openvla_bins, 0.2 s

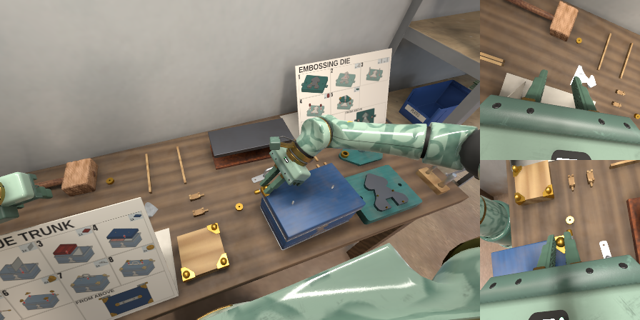R 76 74 640, -56 67 49, -36 -73 58, 16. L -446 83 484, -21 20 96, 90 -34 27, 44. Base. Camera 1502, 0 -62 -78

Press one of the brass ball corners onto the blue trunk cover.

128 130 131 128 128 128 1 128 128 128 128 128 128 103 128 128 128
